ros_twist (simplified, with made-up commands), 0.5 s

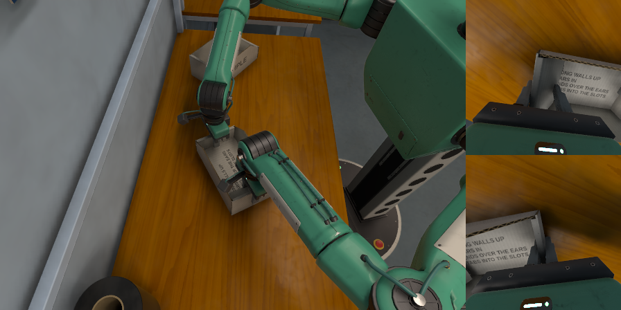R 587 -142 15, 0 0 -100, 23 -97 0, 9. L 532 74 55, 0 1 -100, 23 -97 0, 42. Base. Camera 685 395 789, -15 -52 -84, -97 24 3

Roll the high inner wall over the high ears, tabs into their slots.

right_twist: {linear: {x: 0.000, y: 0.000, z: -0.001}, angular: {x: 0.00, y: 0.01, z: 0.00}}
right_gripper: {position: 0.007}
left_twist: {linear: {x: -0.006, y: 0.026, z: -0.015}, angular: {x: 0.00, y: 0.00, z: 0.00}}
left_gripper: {position: 0.020}
cmd_vel: {linear: {x: 0.000, y: 0.000}, angular: {z: 0.000}}
